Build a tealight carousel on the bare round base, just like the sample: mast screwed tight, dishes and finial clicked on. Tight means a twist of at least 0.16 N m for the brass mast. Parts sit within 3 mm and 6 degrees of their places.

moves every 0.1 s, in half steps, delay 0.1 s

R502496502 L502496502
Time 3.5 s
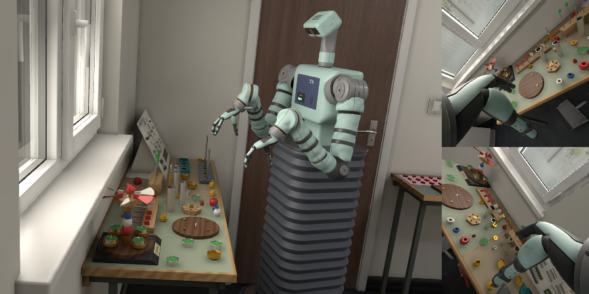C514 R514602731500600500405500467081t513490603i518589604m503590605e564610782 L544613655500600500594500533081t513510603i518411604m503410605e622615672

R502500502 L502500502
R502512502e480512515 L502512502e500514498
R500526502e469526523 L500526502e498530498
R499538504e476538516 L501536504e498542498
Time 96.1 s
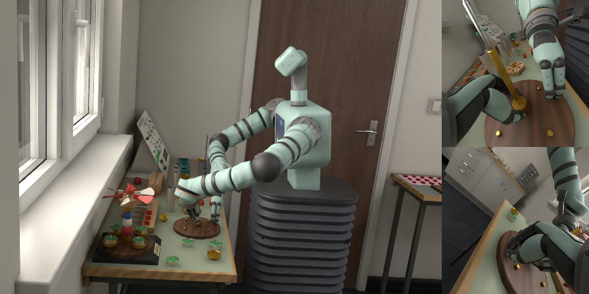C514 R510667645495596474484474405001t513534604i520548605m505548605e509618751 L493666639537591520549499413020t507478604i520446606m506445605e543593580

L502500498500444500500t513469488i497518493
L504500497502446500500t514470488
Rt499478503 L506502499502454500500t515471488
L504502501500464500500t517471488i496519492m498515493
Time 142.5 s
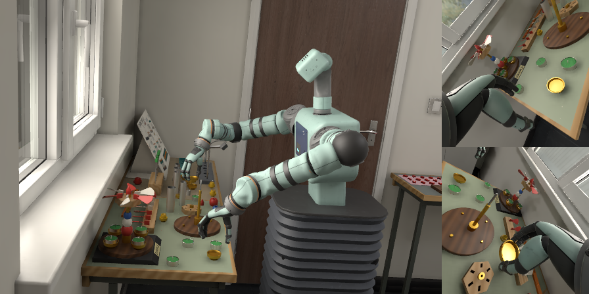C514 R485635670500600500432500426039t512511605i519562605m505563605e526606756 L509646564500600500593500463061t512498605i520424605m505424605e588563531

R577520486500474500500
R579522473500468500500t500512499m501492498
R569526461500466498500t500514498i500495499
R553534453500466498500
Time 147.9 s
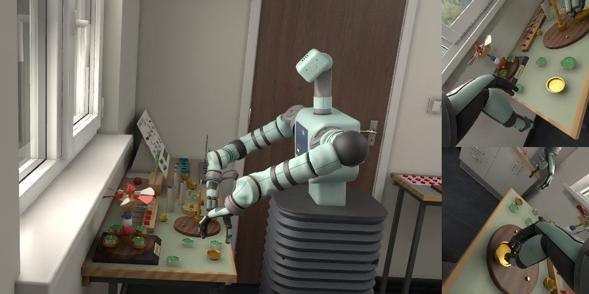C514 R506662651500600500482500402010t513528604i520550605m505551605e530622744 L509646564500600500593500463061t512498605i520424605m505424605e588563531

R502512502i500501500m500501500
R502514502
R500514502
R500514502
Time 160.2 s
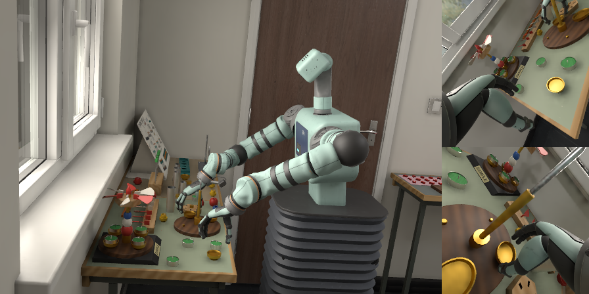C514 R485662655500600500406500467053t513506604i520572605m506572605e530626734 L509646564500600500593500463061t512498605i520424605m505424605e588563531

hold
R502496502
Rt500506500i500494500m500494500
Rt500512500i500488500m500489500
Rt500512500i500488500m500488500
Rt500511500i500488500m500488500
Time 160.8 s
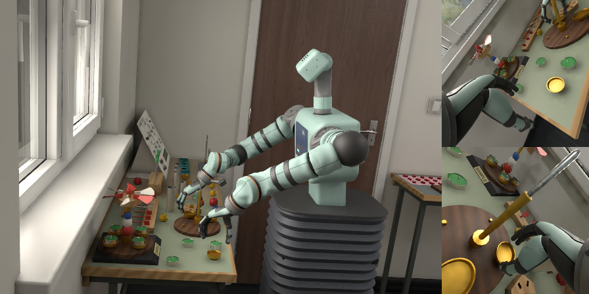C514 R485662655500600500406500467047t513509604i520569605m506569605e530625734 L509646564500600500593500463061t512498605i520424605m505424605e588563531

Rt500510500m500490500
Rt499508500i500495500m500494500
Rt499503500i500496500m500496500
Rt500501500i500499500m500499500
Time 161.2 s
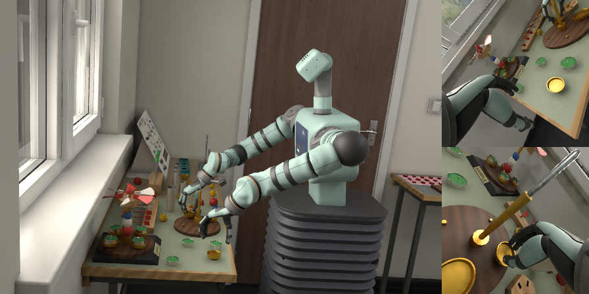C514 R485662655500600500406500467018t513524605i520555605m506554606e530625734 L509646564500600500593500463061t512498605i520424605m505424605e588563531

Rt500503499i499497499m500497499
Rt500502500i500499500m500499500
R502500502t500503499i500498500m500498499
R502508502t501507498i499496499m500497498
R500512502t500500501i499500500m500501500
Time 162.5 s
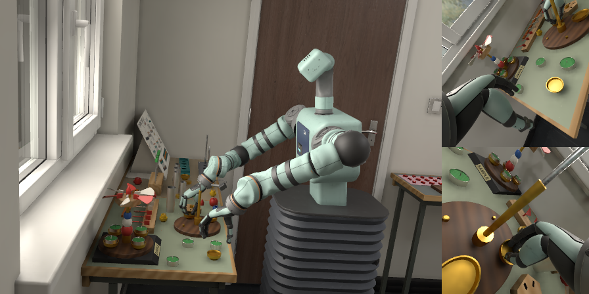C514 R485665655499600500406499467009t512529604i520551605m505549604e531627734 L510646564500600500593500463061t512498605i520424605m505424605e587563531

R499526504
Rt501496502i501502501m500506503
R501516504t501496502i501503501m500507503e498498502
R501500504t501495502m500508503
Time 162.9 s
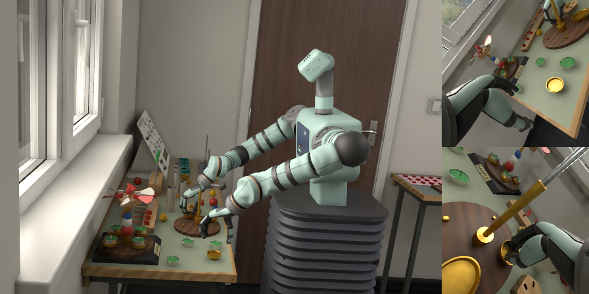C514 R485665654499600500406499467009t512528604i520550605m505549604e531627734 L510646564500600500593500463061t512498605i520424605m505424605e587563531

R500482510
R501464520t501494501i501503500
R509454541500498500500t500496499i500504499m500510501
R519454568500496500500t500493499i500509500m500508499
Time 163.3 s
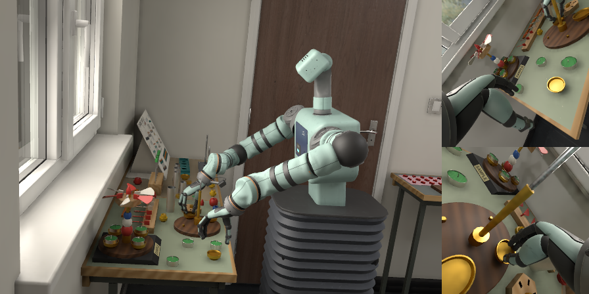C514 R485662656500600500406500467017t513524606i520553606m505555607e530625736 L509647563500600500593500463061t512498605i520424605m505424605e588563531

R522456588500494500500t499489499i499513500m500510498
R522458596500490500500t500485500i500516500m500513499
R520462600500490498500t500485500i500515500m500513499
R518464600500490498500
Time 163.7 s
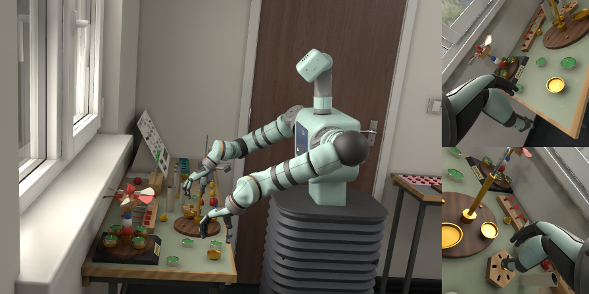C514 R489652674499600500408499462040t513514605i520566606m505567606e533621753 L509646564500600500593500463061t512498605i520424605m505424605e588563531

R516464601500488500500
R517466603502488500500
R513470605502488498500
R509474608500488498500
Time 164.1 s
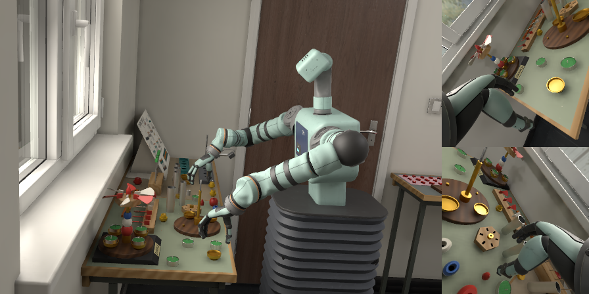C514 R492645696499600500411499454060t513503605i520576606m505576605e543611775 L509646564500600500593500463061t512498605i520424605m505424605e588563531

R505478609500488500500
R503482607500486500500
R499484606500486500500
R493488606502486500500
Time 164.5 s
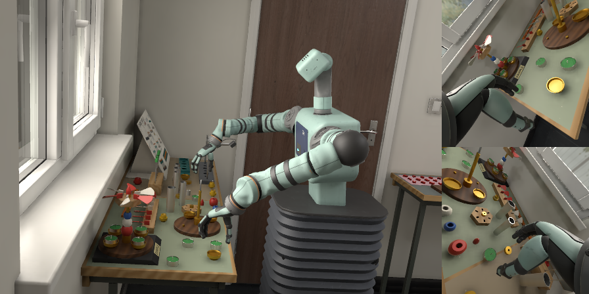C514 R493641717500600500415499447060t513503605i520576606m505576605e559597791 L509646564500600500593500463061t512498605i520424605m505424605e588563531

R487492605502486500500
R482498604500488500500
R478504603500488500500
R474508601502488500500
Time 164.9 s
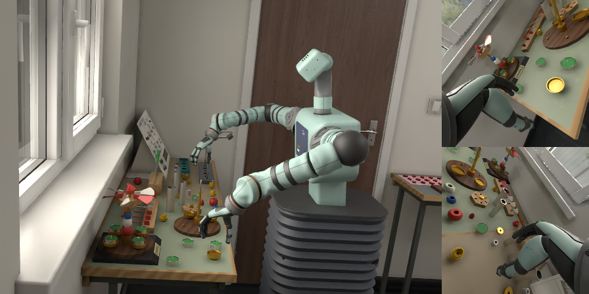C514 R491639740500600500422500438060t513503605i520576606m505576605e569585796 L509646564500600500593500463061t512498605i520424605m505424605e588563531

R470516600502488500500
R465524597502488500500
R460532590502488500500
R457542582502490502500
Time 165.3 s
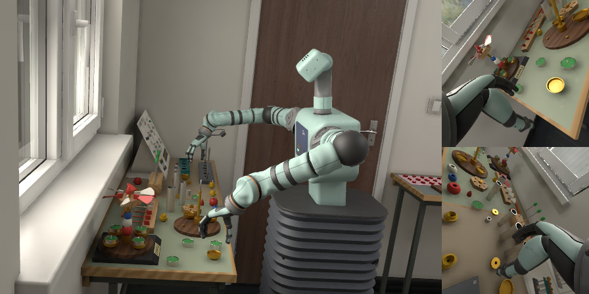C514 R484642763500600499427500431060t513503605i520576606m505576605e569590796 L509646564500600500593500463061t512498605i520424605m505424605e588563531

R461552569502490502500
R468560552502492500500
R477556532504494499500
R490544512
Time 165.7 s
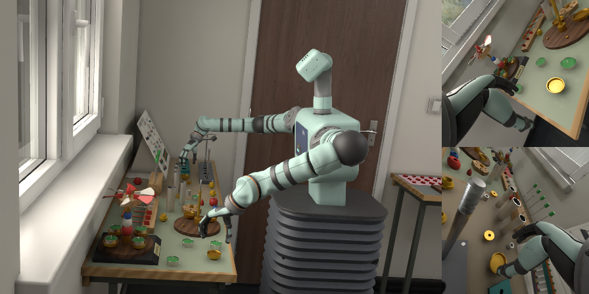C514 R474654782500600498433499426060t513503605i520576606m505576605e558601789 L509646564500600500593500463061t512498605i520424605m505424605e588563531

R498526500
hold
R502500498
hold
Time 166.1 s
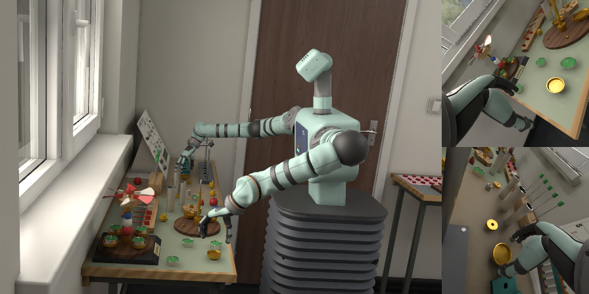C514 R472661784500600500434500425060t513503605i520576606m505576605e555605786 L509646564500600500593500463061t512498605i520424605m505424605e588563531

hold
hold
hold
R502496498
hold
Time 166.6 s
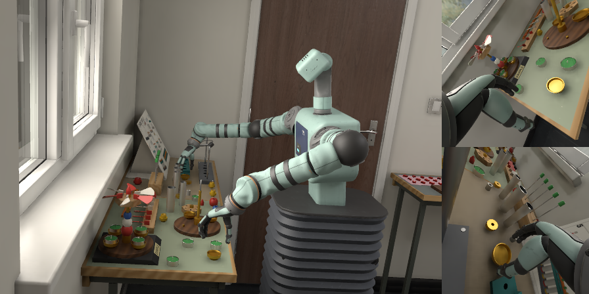C514 R472661783500600500434500425060t513503605i520576606m505576605e555605786 L509646564500600500593500463061t512498605i520424605m505424605e588563531

hold
hold
R502514498498498500500
R499530496t500502500i500499500m500497500
R500530498t500504500i500497500m500495500
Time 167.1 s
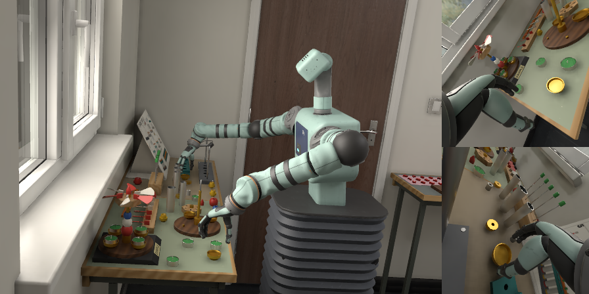C514 R472663783500600500435500424060t513503605i520576606m505576605e554606785 L509646564500600500593500463061t512498605i520424605m505424605e588563531

R500526498m500495500
R502514498t500504500i500497500m500495500
R502502500t500504500i500496500m500495500
Rt500504500m500495500
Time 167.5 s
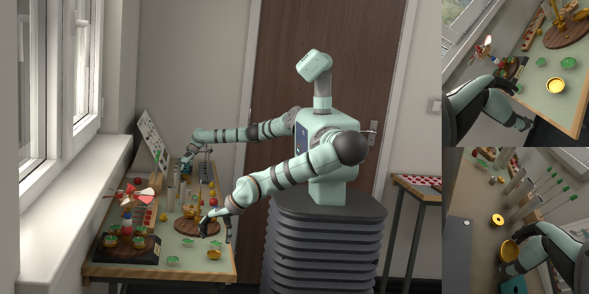C514 R471669783500600499435500424052t513507605i520573606m505570605e552609783 L509646564500600500593500463061t512498605i520424605m505424605e588563531

Rt500504500i500496500m500495500
Rt500504500i500496500m500495500
Rt500504500i500496500m500495500
Rt500499500i500495500m500501500
R502494500i500495500m500501500
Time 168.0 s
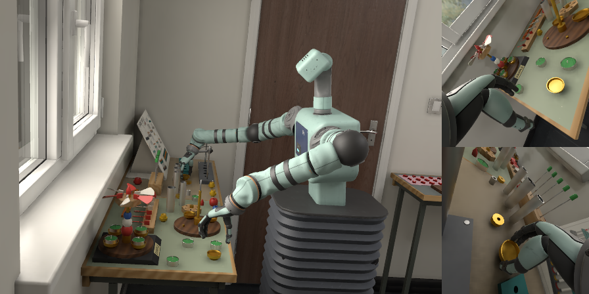C514 R471669783500600499435500424043t513511605i520568606m505565605e552609783 L509646564500600500593500463061t512498605i520424605m505424605e588563531

R502482500i500494500
R502464498t500502500i500498500m500499500
R505444491t500508499i499498499m500496499
R508428485t501514499i499496499m500494499
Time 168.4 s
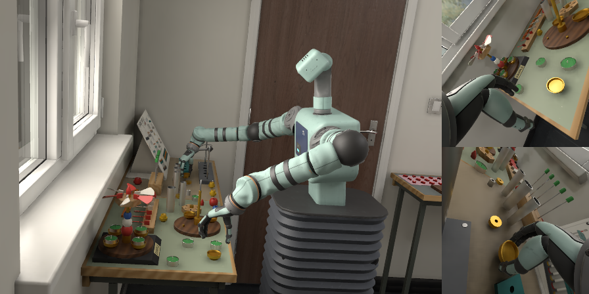C514 R471666783500600500435500424042t513509605i520563606m505565605e553608784 L509646564500600500593500463061t512498605i520424605m505424605e588563531

R511416470t501515498i499493499m500494499
R515412453i499493499m500494498
R520416438t501514498i499491499m500492498
R525424429i499491498
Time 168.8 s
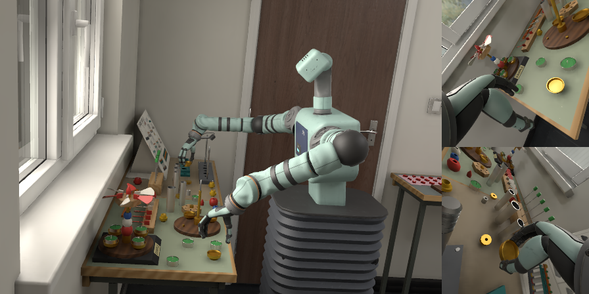C514 R473651778500600500435500424039t513512605i520563606m505564605e559599790 L509646564500600500593500463061t512498605i520424605m505424605e588563531

R528432425
R532438420e512452512
R533444416e509456509
R535448413
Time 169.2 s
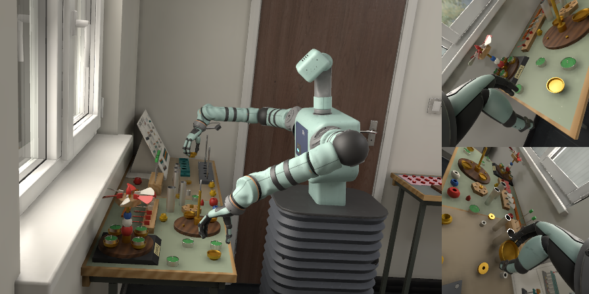C514 R479633759500600500435500424039t513511605i520562605m505563605e564588794 L509646564500600500593500463061t512498605i520424605m505424605e588563531

R536452411
R536456409
R536460407
R536462407
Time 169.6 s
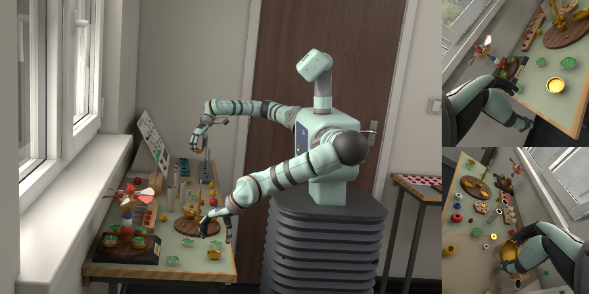C514 R486624742500600500435500424038t513511605i520562605m505563605e564581795 L509646564500600500593500463061t512498605i520424605m505424605e588563531

R535466405
R535468403
R533472403
R533476402
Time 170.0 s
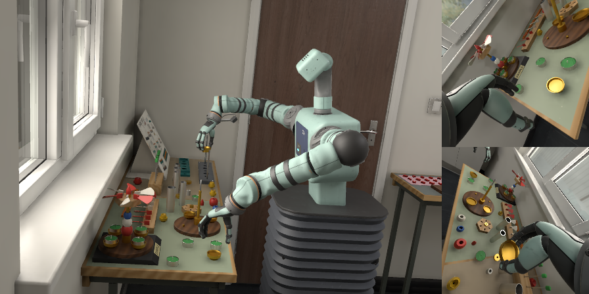C514 R495616719500600500435500424038t513511605i520562605m505563605e557580792 L509646564500600500593500463061t512498605i520424605m505424605e588563531

R531480402
R531482402
R528488400
R526492399
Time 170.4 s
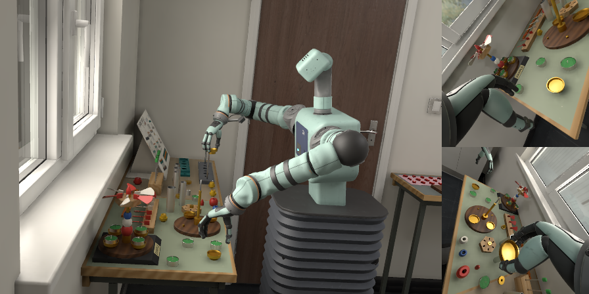C514 R502612697500600500435500424038t513511605i520562605m505563605e542582783 L509646564500600500593500463061t512498605i520424605m505424605e588563531

R524498399e424516417
R520506399
R514512400
R510520401
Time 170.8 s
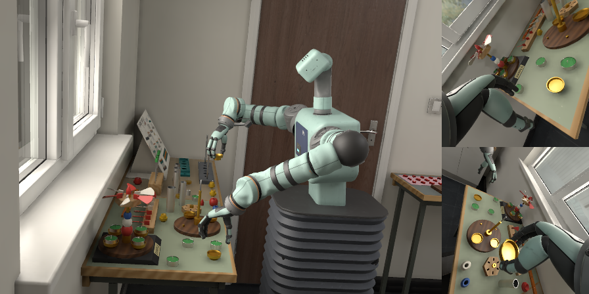C514 R507613674500600500435500424038t513511605i520562605m505563605e525585764 L509646564500600500593500463061t512498605i520424605m505424605e588563531

R507530404
R501540409
R497552417e487550417
R492562424
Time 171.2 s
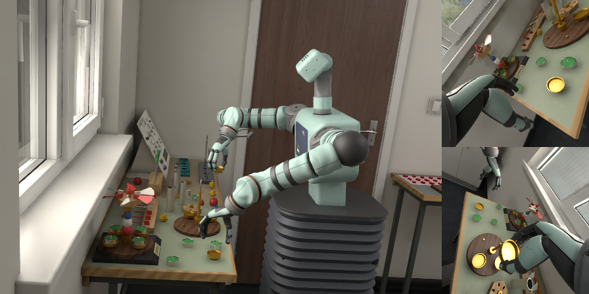C514 R508620651500600500435500424038t513511605i520562605m505563605e516589743 L509646564500600500593500463061t512498605i520424605m505424605e588563531

R487574435
R485582446
R485590458
R485594470
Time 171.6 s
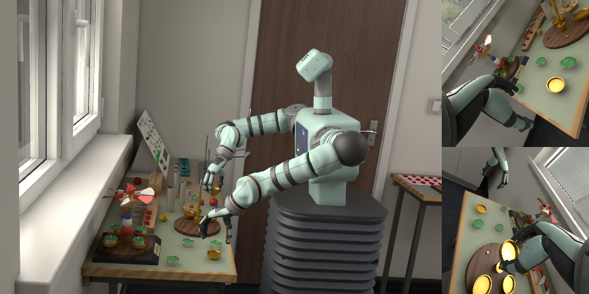C514 R506634637500600500435500424038t513511605i520562605m505563605e516601728 L509646564500600500593500463061t512498605i520424605m505424605e588563531

R489590482
R492580491
R496560501
R499538504
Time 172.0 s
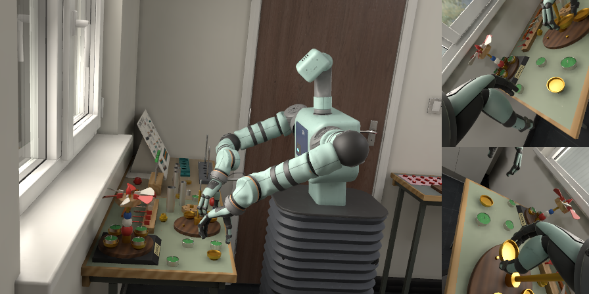C514 R503656630500600500435500424038t513511605i520562605m505563605e521613722 L509646564500600500593500463061t512498605i520424605m505424605e588563531

R501518504
hold
hold
hold
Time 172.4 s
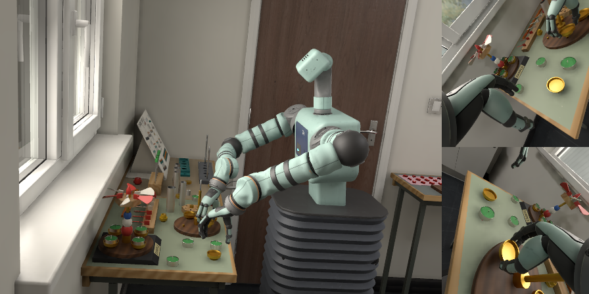C514 R502661630500600499435500424038t513511605i520562605m505563605e522616723 L509646564500600500593500463061t512498605i520424605m505424605e588563531

hold
hold
R501496504t500515498i500493499m500494499
hold
R503496504
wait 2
R500498502502500502500
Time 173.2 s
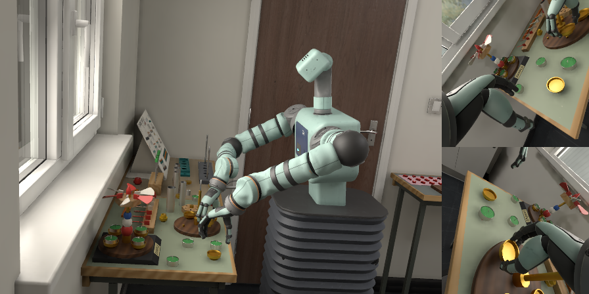C514 R502661630500600499435500424039t512512605i521562605m505563605e522616723 L509646564500600500593500463061t512498605i520424605m505424605e588563531

R500498500507500507500
R502498500510500515500
R502498498513500518500
R502500498513500516500
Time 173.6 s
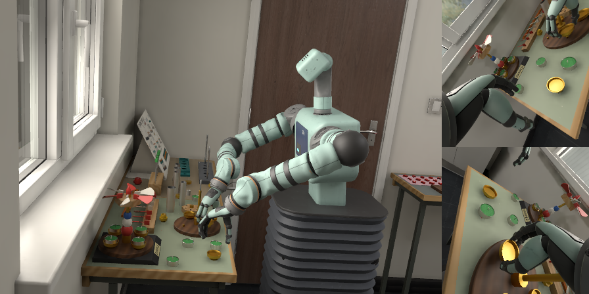C514 R502662630494600504435500424039t512512605i521562605m505563605e522615721 L509646564500600500593500463061t512498605i520424605m505424605e588563531

R502502500508500511500t502515498
R502504502
R501506504
R503506504
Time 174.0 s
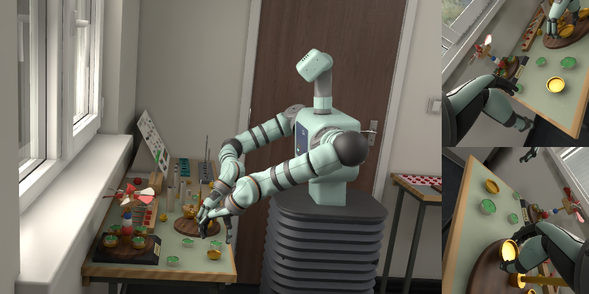C514 R502662630486599510435499424039t512512605i521562605m505563605e522615718 L509646563500600500593500463061t512498605i520424605m505424605e588563531

R502506502
R502506502
R502504502
hold
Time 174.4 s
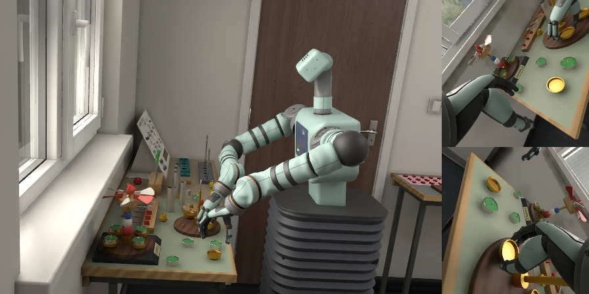C514 R502665630486599510435499424038t513512605i521563605m505563605e523616718 L509646564500600500593500463061t512498605i520424605m505424605e588563531

hold
hold
Rt501508499i499496499m500496499
Rt499500500i500499500m500499500
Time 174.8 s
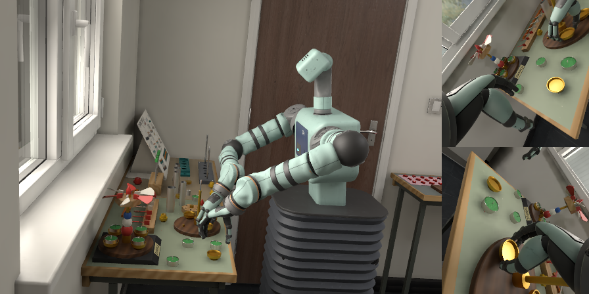C514 R502665630486599510435499424038t513512605i521563605m505563605e523617718 L509646564500600500593500463061t512498605i520424605m505424605e588563531

Rt500499500i500501500m500501500
Rt500499500i500502500m500502500
Rt500498500i500502500m500502500
Rt500497500i500503500m500503500
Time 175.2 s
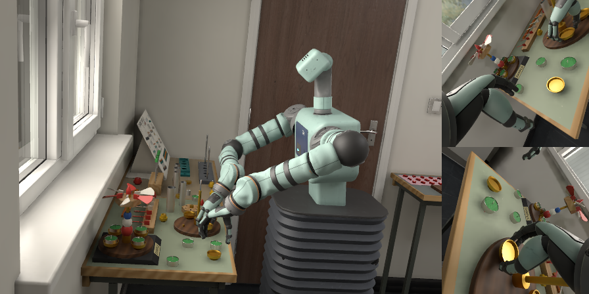C514 R502665630486599510435499424042t513510605i521564605m505565606e523617718 L509646564500600500593500463061t512498605i520424605m505424605e588563531

Rt500495500i500507500m500507500
Rt500497500i499506500
Rt500499500m500504500
Rt500501500
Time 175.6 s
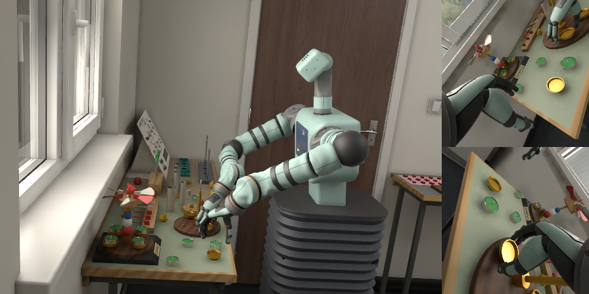C514 R502665630486599510435499424052t513506605i521570605m505571606e523617718 L509646564500600500593500463061t512498605i520424605m505424605e588563531

R500494502498500498500
R501490504495500493500
R501488504492500489500
R501484504490500485500
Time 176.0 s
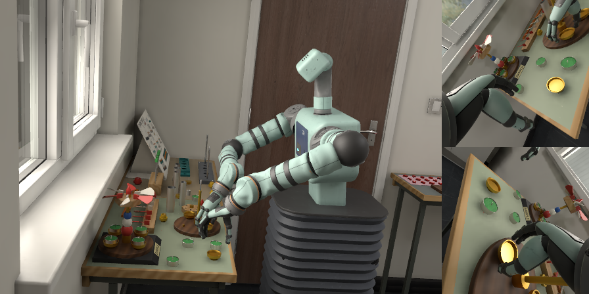C514 R502664630489599509435499424052t513507605i520571605m505572606e523616719 L509646564500600500593500463061t512498605i520424605m505424605e588563531

R499484504488500486500
R499488504490500489500
R503490504495500493500
hold
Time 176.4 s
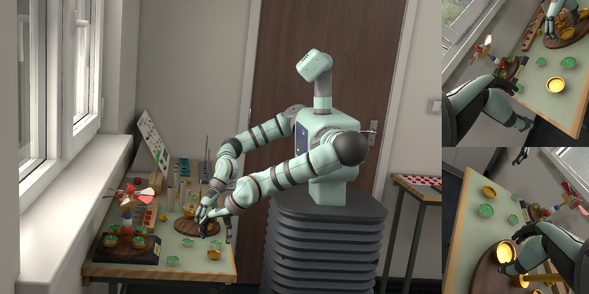C514 R501662630499600501435500424052t513507605i520571605m505572606e522616722 L509646564500600500593500463061t512498605i520424605m505424605e588563531

R502496502
Rt500502500i500497500m500497500
Rt500508500i500492500m500491500
Rt500511500i500488500m500488500
Rt500511500i500488500m500487500
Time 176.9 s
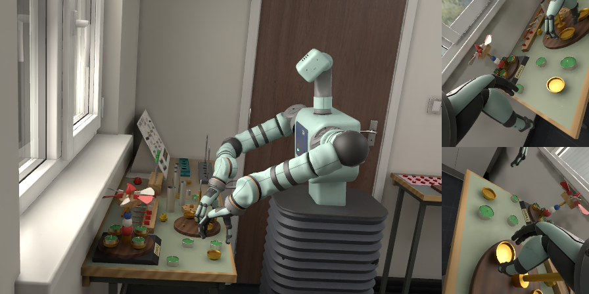C514 R502661630500600500435500424047t513509605i520568605m505569606e522615723 L509646564500600500593500463061t512498605i520424605m505424605e588563531

Rt500511500i500488500m500488500
Rt500510500i500494500m500494500
Rt500504500i500495500m500495500
Rt500504500
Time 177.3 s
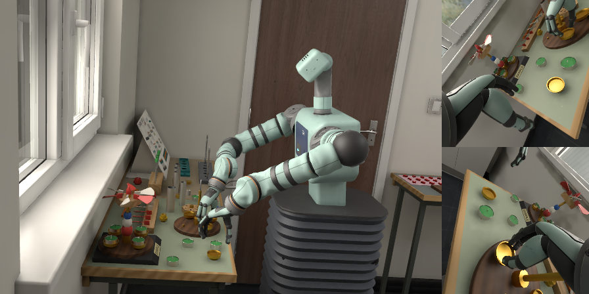C514 R502661630500600500435500424022t513521605i520555606m505555606e522615723 L509646564500600500593500463061t512498605i520424605m505424605e588563531

Rt500503499i500497499m500497499
Rt500508498i499495499m500496498
R500498502t500502500i500499500m500500499
R500504502i500501500m500501500
